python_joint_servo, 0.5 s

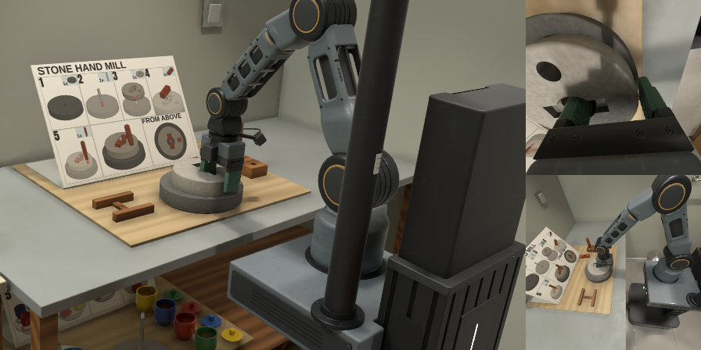R joints 1 20 119 0 41 -92, 451 -6 73, 0 0 -100, -100 -1 0, 71. Torso joints 467. Base. Camera -606 943 625, 65 -67 -35, -69 -72 10
arm.servo_j([0.018, 0.353, 2.075, 0.007, 0.710, -1.608])
arm.gripper.move(0.071)
torso.move(0.467)
base.move(0.000, 0.000, 0.000)

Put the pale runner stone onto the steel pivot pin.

arm.servo_j([0.021, 0.184, 2.157, 0.006, 0.798, -1.611])
